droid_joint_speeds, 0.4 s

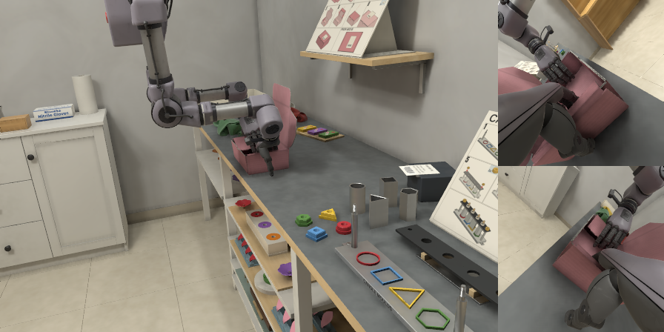R joints -5 -8 95 30 -86 -96, 359 -120 818, 13 0 -99, -3 100 0, 64, tips 15 7 124, 24 86 125, 5 86 125, -14 87 122, -36 87 109. L joints -8 -10 99 30 -81 -98, 362 109 825, 22 -2 -97, -1 100 -2, 59, tips 15 -17 124, 25 -96 127, 5 -84 125, -15 -96 122, -37 -88 109. Torso joints 598. Base. Camera 49 -1466 1318, 17 93 -33, 98 -21 -8

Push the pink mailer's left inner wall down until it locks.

[0.00, 0.01, -0.05, 0.01, 0.04, -0.02, 0.33, 0.000, 0.000, 0.000, 0.000, 0.000, 0.000, 0.000, 0.000, 0.000, 0.000, 0.000, 0.000, 0.000, 0.000, 0.000, -0.10, -0.01, 0.06, 0.09, 0.28, -0.19, 0.59, 0.000, -0.018, -0.005, -0.001, 0.010, 0.001, 0.000, 0.007, -0.002, 0.000, 0.000, 0.000, 0.000, 0.000, 0.000, -0.001, 0.000, 0.000, 0.000]
